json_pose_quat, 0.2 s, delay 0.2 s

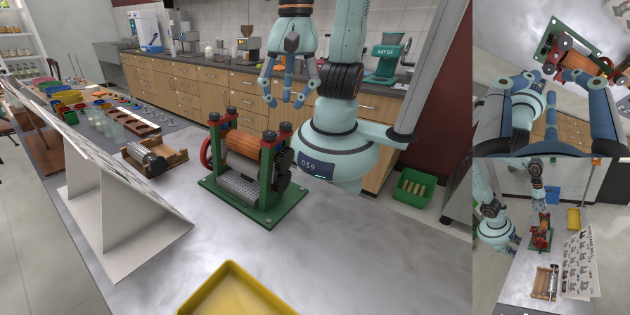R 342 32 281, 0 0 -100, 1 -100 0, 39, tips 0 -28 146, 24 14 146, -23 14 147. Base. Camera 751 278 424, -61 -59 -52, -69 72 -1
{"arm": {"position": [0.342, 0.032, 0.281], "rotation": [0.002, 1.000, 0.006, -0.002], "gripper": 0.039, "thumb": [0.000, -0.028, 0.146], "index": [0.024, 0.014, 0.146], "middle": [-0.023, 0.014, 0.147]}, "base": [0.000, 0.000, 0.000]}

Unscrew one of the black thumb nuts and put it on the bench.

{"arm": {"position": [0.341, 0.035, 0.270], "rotation": [0.001, 0.950, -0.313, -0.003], "thumb": [0.000, -0.027, 0.146], "index": [0.024, 0.014, 0.147], "middle": [-0.024, 0.014, 0.147]}}
